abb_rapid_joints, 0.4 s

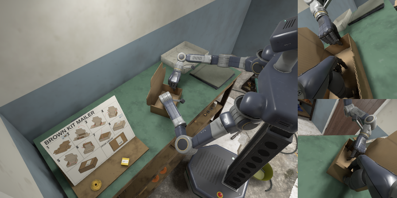R joints 28 63 -71 53 102 -79 -83, 542 -88 883, -1 14 -99, -16 98 14, 0, tips 15 37 123, 16 56 124, 6 44 66, -10 41 60, -22 40 54. L joints 37 50 -76 80 68 -61 -33, 514 60 847, 0 -1 -100, -42 91 -1, 44, tips 15 -6 124, 15 -85 125, 7 -44 73, -10 -40 65, -21 -39 58. Torso joints 595. Base. Camera 159 822 1840, 38 -56 -74, -83 -55 -1
T_ROB_R: MoveAbsJ [27.9,63.1,-71.4,53.4,102.2,-79.3,-83.1], vmax, fine, tool0;
T_ROB_R: g_MoveTo 0.0;
T_ROB_R: Set_thumb [15.3,37.2,123.5];
T_ROB_R: Set_index [16.3,56.3,123.9];
T_ROB_R: Set_middle [6.4,43.5,66.3];
T_ROB_R: Set_ring [-10.0,41.1,59.9];
T_ROB_R: Set_little [-21.7,40.1,54.2];
T_ROB_L: MoveAbsJ [37.0,50.0,-76.5,80.2,67.8,-61.5,-32.7], vmax, fine, tool0;
T_ROB_L: g_MoveTo 43.6;
T_ROB_L: Set_thumb [14.8,-5.7,123.9];
T_ROB_L: Set_index [15.1,-84.8,124.9];
T_ROB_L: Set_middle [6.5,-43.9,72.9];
T_ROB_L: Set_ring [-9.6,-40.2,64.7];
T_ROB_L: Set_little [-21.3,-38.8,58.4];
Set_torso [595.5];
Set_base [0.0,0.0,0.0];

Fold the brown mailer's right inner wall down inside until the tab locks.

T_ROB_R: MoveAbsJ [27.6,63.2,-71.3,53.1,102.4,-79.5,-83.1], vmax, fine, tool0;
T_ROB_R: Set_thumb [18.2,60.3,113.4];
T_ROB_R: Set_index [19.2,38.0,115.9];
T_ROB_R: Set_middle [6.4,44.5,66.3];
T_ROB_R: Set_ring [-9.9,41.8,58.2];
T_ROB_R: Set_little [-21.5,40.9,53.6];
T_ROB_L: MoveAbsJ [37.1,49.0,-77.1,78.7,67.5,-60.6,-34.2], vmax, fine, tool0;
T_ROB_L: g_MoveTo 43.2;
T_ROB_L: Set_thumb [14.8,-7.8,124.8];
T_ROB_L: Set_index [14.9,-86.2,125.2];
T_ROB_L: Set_middle [6.5,-43.9,73.0];
T_ROB_L: Set_ring [-9.6,-40.3,64.9];
T_ROB_L: Set_little [-21.0,-38.8,58.5];
Set_torso [594.6];
Set_base [0.0,-0.1,0.0];
